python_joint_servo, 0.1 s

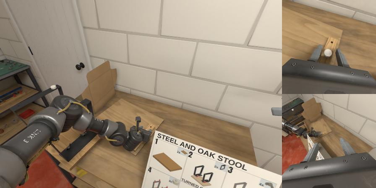R joints 134 80 -107 129 -49 12 -72, 482 -318 471, 58 58 -57, 71 -70 0, 70. L joints 74 17 -126 85 0 -50 -63, 661 83 55, 80 -20 -57, -25 -97 0, 46. Torso joints 863. Base. Camera 135 16 723, 78 14 -60, 18 -98 0
right.servo_j([2.341, 1.399, -1.875, 2.260, -0.863, 0.216, -1.258])
right.gripper.move(0.070)
left.servo_j([1.297, 0.291, -2.197, 1.477, -0.003, -0.875, -1.104])
left.gripper.move(0.046)
torso.move(0.863)
base.move(0.000, 0.000, 0.000)

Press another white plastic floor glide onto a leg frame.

right.servo_j([2.341, 1.400, -1.875, 2.263, -0.862, 0.214, -1.257])
left.servo_j([1.248, 0.294, -2.175, 1.439, 0.042, -0.861, -1.166])
torso.move(0.864)
